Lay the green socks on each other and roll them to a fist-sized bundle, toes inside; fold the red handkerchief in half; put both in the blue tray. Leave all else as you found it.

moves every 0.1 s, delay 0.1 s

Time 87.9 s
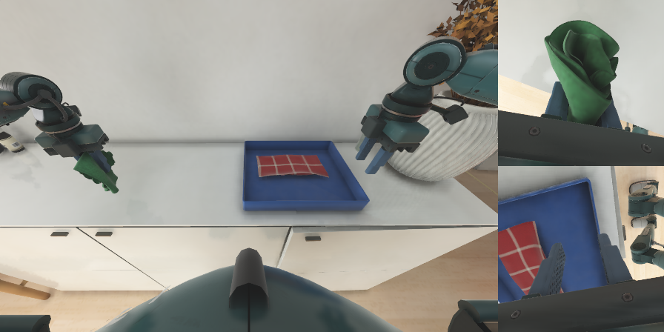C543 R574571329500600500502500400039e628527276 L401585335500600500597500525022e376537265 E500543

L561490503500483499500e515491528
L562491503500483499500
L563492503500482500500
L563494502500482499500
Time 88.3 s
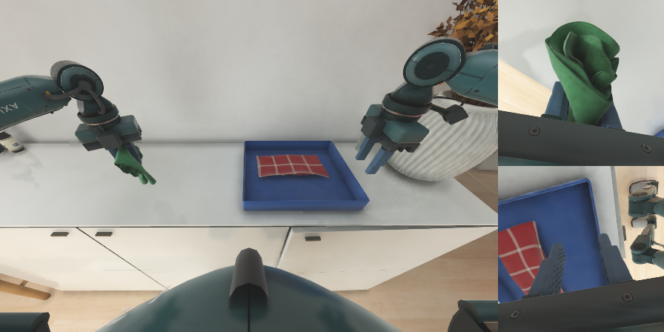C543 R574571329500600500502500400039e628527276 L429580338500600500587500550021e385533281 E500543

L562495501500481499500
L562496500500481499500e533492533
L564497500500481499500e537490532
L564498499500480499500e540491530
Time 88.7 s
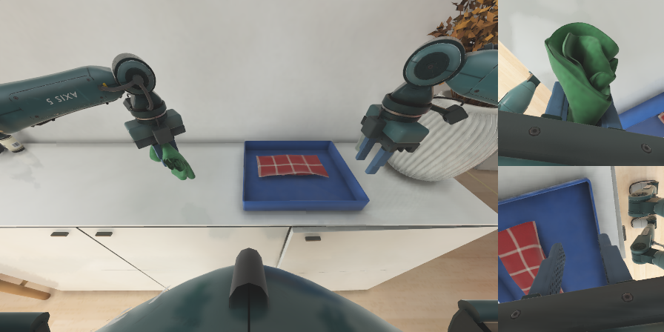C543 R574571329500600500502500400039e628527276 L456578339500600500570500572021e399530296 E500543

L563498499500479499500
L563499498500479499500
L561500497500480500500
L559501497500480500500
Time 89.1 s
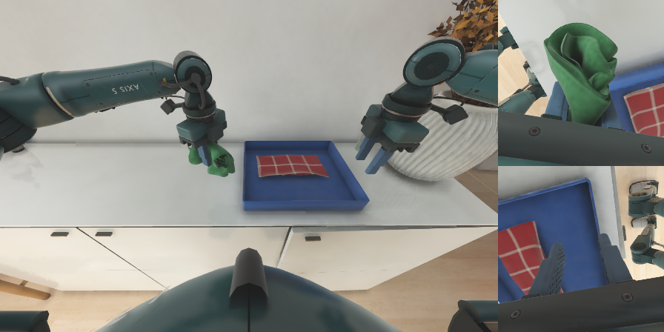C543 R574571329500600500502500400039e628527276 L484578338500600500545500589021e419527308 E500543

L557503496500481499500
L554506495500482499500
L553510494500481499500
L551515494501481500500
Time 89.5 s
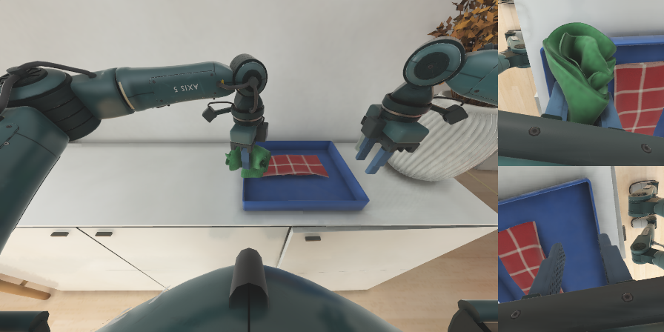C543 R574571329500600500502500400039e628527276 L508579337500600499519501598021e441527313 E500543

L545524494501485500500
L537533495500491499500
L526539498500496499500
L517540501
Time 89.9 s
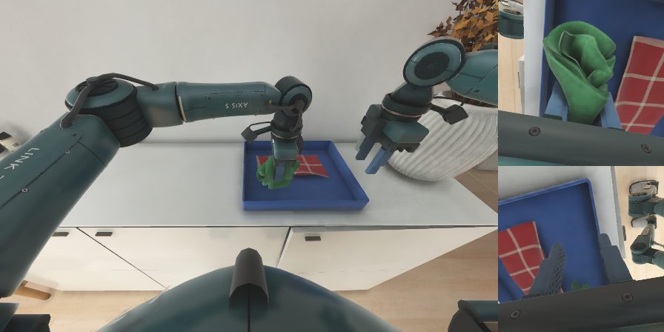C543 R574571329500600500502500400039e628527276 L527591335500600499500501600021e456534314 E500543

L510535505
L504528510
L499522515
L496516516
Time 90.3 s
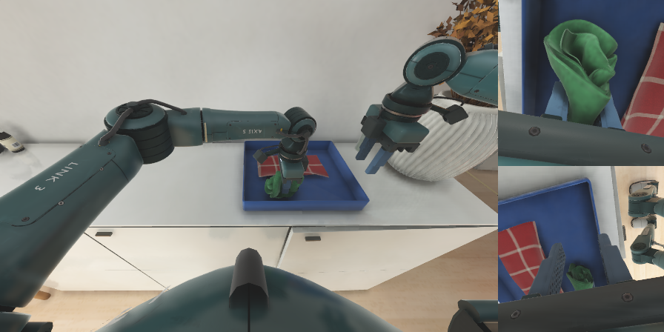C543 R574571329500600500502500400039e628527276 L530605338500600500500500600021e460541313 E500543

L497509511
hold
hold
hold
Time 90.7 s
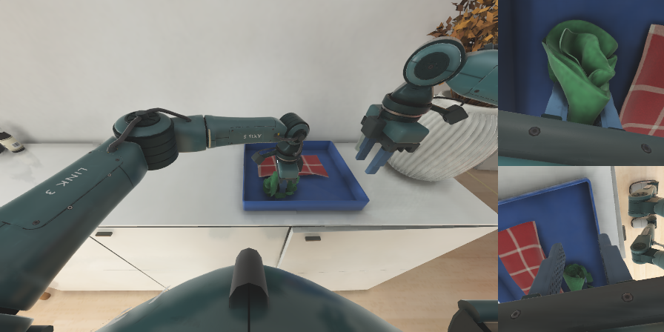C543 R574571329500600500502500400039e628527277 L529608342500600500500500600021e461543313 E500543

L499501501500499500540
L499501501500499500540
L499501501501499500540
L500500500501500500540
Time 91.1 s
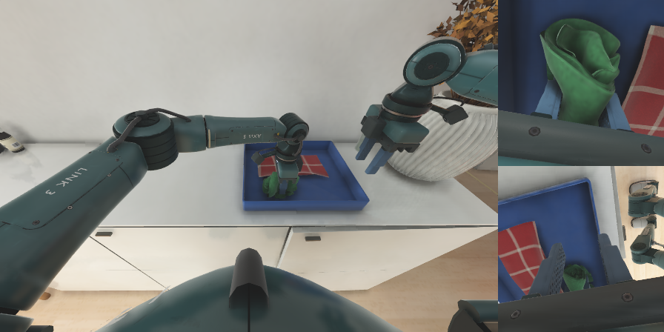C543 R574571329500600500502500400039e628527276 L529609342500600500499500600042e461543313 E500543

L500500500500500500533
L500500500
hold
hold
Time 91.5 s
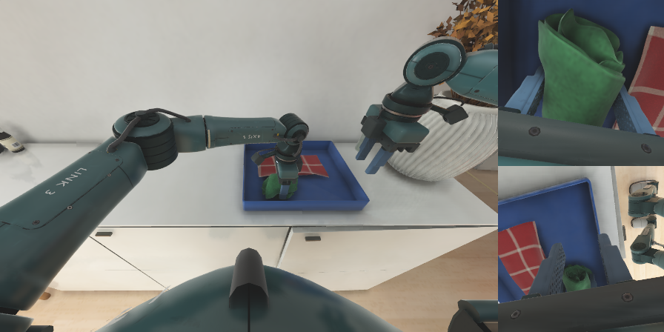C543 R574571329500600500501500400039e628527276 L529609342500600500499500600075e461543313 E500543

L500498500
L500488500
L500474500
L500460500
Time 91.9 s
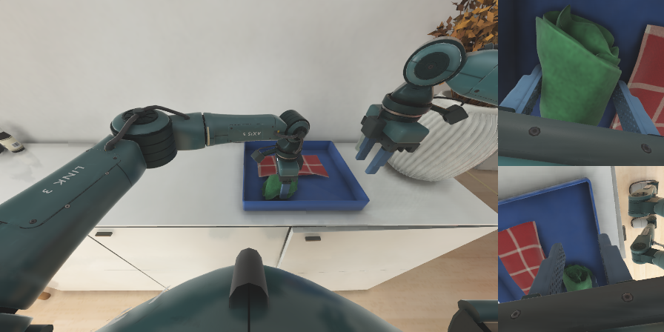C543 R574571329500600500502500400039e628527276 L529603342500600500499500600075e460540313 E500543

L499452499
L495448495
L488450490e486470498
L478457483
